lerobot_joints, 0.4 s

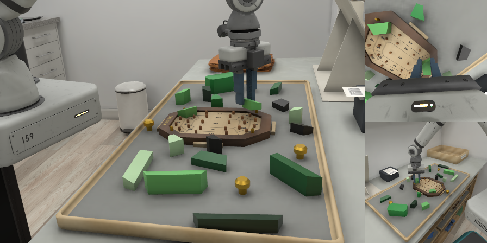R joints -33 37 103 0 40 -118, 513 293 70, 0 0 -100, 48 88 0, 21. Torso joints 505. Camera 832 -497 340, -50 79 -35, 86 51 -7
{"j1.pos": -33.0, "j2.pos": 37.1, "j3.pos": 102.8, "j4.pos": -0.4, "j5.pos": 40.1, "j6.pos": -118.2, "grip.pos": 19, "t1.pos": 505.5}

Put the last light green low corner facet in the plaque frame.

{"j1.pos": -33.4, "j2.pos": 38.1, "j3.pos": 103.0, "j4.pos": -0.4, "j5.pos": 38.7, "j6.pos": -118.3, "grip.pos": 0, "t1.pos": 505.5}
